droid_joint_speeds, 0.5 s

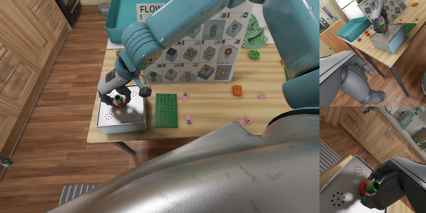R joints 114 26 -115 121 69 -36 38, 401 12 114, 0 -1 -100, 36 93 -1, 35, tips 15 22 124, 24 72 126, 6 71 126. L joints 54 120 -59 140 126 -38 -31, 291 324 162, -14 -13 -98, -76 65 2, 28, tips 15 -17 124, 15 -77 126, 7 -43 74. Torso joints 256. Base. Camera 147 -26 490, 42 -19 -89, -41 -91 0

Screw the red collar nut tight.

[-0.19, -0.22, 0.24, 0.21, -0.58, -1.13, 1.66, 0.79, 0.000, 0.000, 0.000, 0.000, 0.000, 0.000, 0.000, 0.000, 0.000, 0.01, 0.00, 0.00, 0.00, 0.01, -0.01, 0.00, 0.71, 0.000, 0.000, 0.000, 0.000, 0.000, 0.000, 0.000, 0.000, 0.000, -0.002, 0.000, 0.000, 0.000]
